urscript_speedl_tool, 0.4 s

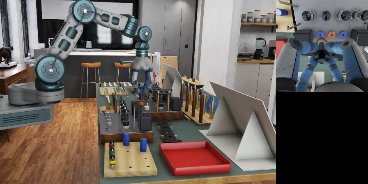R 20 242 1194, 0 100 -1, 59 1 81, 27, tips 0 -23 156, 22 0 157, 0 23 157, -23 0 157. Base. Camera 470, 0 21 98, 100 -2 0

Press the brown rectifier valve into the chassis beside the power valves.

speedl(in_tool([0.059, 0.071, 0.137, 0.00, 0.00, 0.00]), a=5)
rq_move(236)
set_thumb([0.000, 0.000, 0.000])
set_index([0.000, 0.000, 0.000])
set_middle([0.000, 0.000, 0.000])
set_ring([0.000, 0.000, 0.000])
set_base([0.000, 0.000, 0.000])
